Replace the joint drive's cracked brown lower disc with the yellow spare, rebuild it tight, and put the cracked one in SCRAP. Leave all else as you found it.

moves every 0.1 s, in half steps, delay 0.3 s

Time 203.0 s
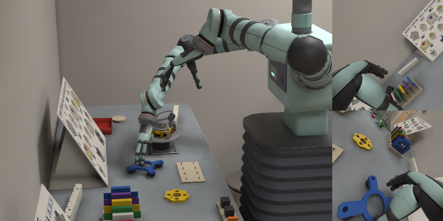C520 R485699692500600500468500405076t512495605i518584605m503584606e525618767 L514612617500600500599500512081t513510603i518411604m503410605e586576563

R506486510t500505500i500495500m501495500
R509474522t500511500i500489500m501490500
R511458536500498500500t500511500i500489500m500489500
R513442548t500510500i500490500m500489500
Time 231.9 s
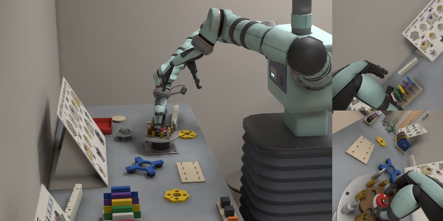C520 R498691739500600500473500404015t513520604i513558605m505537562e548611805 L514612617500600500599500512081t513510603i518411604m503410605e585577563

Rt500504500i500501500
Rt500502500i500498500m500500499
Rt500502499i500496499m500500498
Rt500503499i500494499m500500497
Ri500495499m500500497
Rm500500497
hold
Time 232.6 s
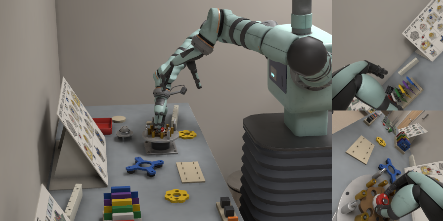C520 R498691739500600500473500404013t513522604i513557605m505537561e548611805 L514612617500600500599500512081t513510603i518411604m503410605e585577563

R502494500
R502488500
R502480500
R502472500
R502466500
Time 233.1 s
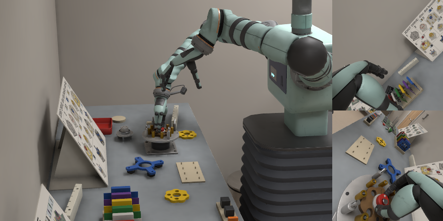C520 R498691739500600500473500404012t513522604i513557605m506537558e548611805 L514612617500600500599500512081t513510603i518411604m503410605e585577563

R502462500
R502462500e502478502
R502466500t500504499m500500499e500476500
R502476500e500486500
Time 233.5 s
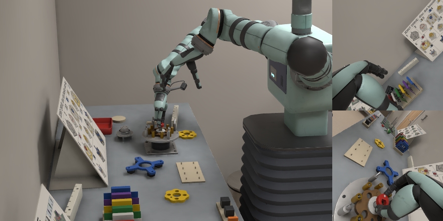C520 R498685739500600500473500404012t513522604i513557605m506537558e549607806 L514612617500600500599500512081t513510603i518411604m503410605e585577563

hold
hold
hold
R510492496
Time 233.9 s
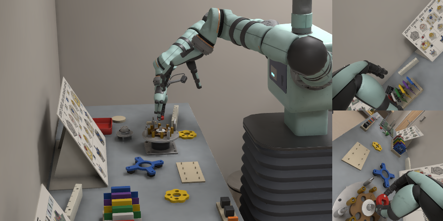C520 R498679739500600500473500404012t513522604i513557605m506537557e550604807 L514612617500600500599500512081t513510603i518411604m503410605e585577563

R522486491
R542488483500502500500
R561494477
R577500468500504500500
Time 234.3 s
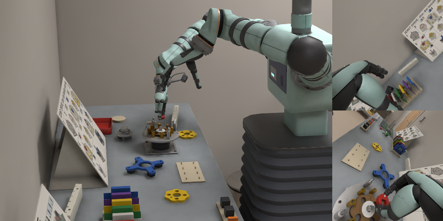C520 R500678738500600500473500404012t513522604i513557605m506537557e550603807 L514612617500600500599500512081t513510603i518411604m503410605e585577563

R583510466500504500500
R575536468498504500500
R559564477
R542580483
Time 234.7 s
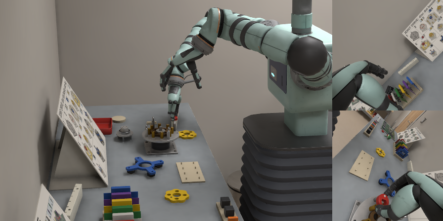C520 R515679732500600501470500405012t513522604i513557605m506537557e553600809 L514612617500600500599500512081t513510603i518411604m503410605e585577563

R528586489
R520580494500502500500
R516566496
R510548498
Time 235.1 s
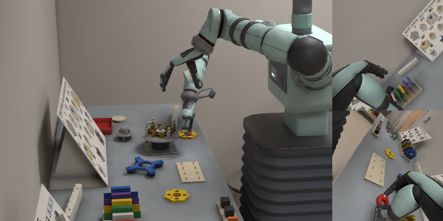C520 R525698727500600500469500405012t513522604i513557605m506537557e552613808 L513612617500600500599500512081t513510603i518411604m503410605e585577563

R504532500
R502520500
R500512500
R500506500t499504499
